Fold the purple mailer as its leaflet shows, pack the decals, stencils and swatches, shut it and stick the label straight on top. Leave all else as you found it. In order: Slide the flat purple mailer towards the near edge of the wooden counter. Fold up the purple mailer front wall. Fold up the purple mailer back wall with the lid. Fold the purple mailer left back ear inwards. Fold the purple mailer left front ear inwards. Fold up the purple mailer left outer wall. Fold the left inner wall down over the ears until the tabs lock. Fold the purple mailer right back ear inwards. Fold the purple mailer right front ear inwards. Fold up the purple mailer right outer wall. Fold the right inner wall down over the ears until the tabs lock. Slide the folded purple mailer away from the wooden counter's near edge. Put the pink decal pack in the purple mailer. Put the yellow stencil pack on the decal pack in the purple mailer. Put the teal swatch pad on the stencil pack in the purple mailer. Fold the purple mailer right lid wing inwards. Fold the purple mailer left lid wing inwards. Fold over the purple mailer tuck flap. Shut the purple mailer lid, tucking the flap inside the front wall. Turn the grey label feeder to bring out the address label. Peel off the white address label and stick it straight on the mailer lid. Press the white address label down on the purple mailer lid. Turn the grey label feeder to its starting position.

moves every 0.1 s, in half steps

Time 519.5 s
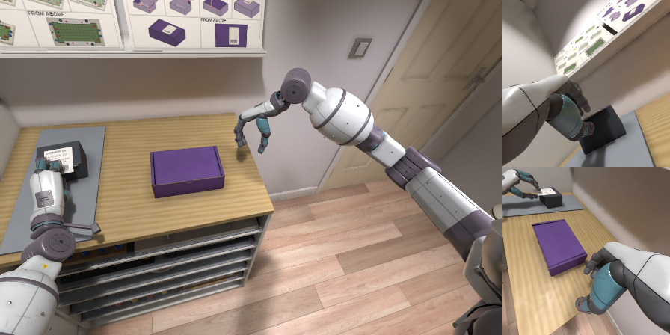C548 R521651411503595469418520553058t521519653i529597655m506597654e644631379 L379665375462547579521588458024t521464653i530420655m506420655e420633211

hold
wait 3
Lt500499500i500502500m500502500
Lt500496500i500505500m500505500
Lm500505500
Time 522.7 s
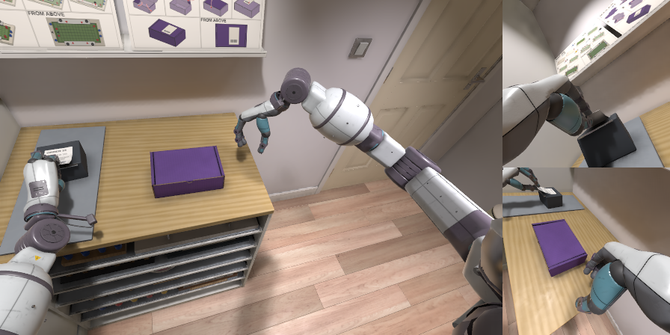C548 R521651411503595469418520553058t521519653i529597655m506597654e644631379 L378656377462547579521588458000t522452652i529435654m505435653e419630211

L498434505m500501500e489464496
L496426506e489466496
L498432505
L499458503
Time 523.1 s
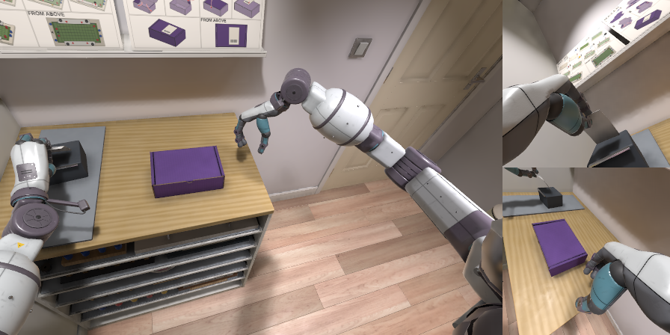C548 R521651411503595469418520553058t521519653i529597655m506597654e644632379 L377641378461547579521588457000t522452652i529435654m505434654e417623210

hold
L500500500
hold
hold
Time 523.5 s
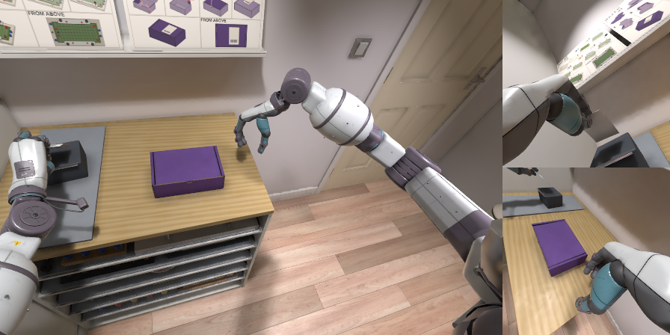C548 R521651411503595469418520553058t521519653i529597655m506597654e644631379 L377640378462547579521588457000t522452652i529435654m505434654e416622210

hold
L544500512500502500500
L589502521500504500500
L609504526499506498500t500494499e500502513
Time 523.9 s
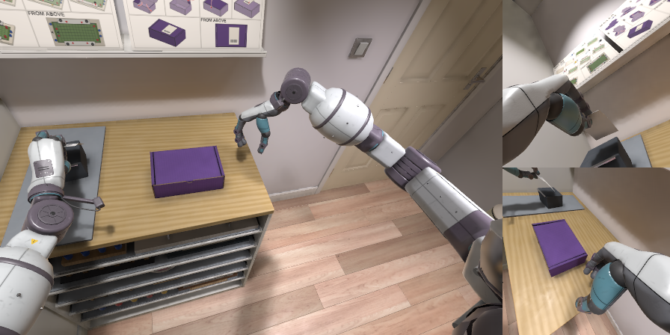C548 R521651411503595469418520553058t521519653i529597655m506597654e644631379 L390641380463548580520588457000t522452652i529435654m505434654e417623211

L609500526499506498500e500502518
L606500525499506498500e502508521
L606506525e502514526
L605502526499504498500e504516530
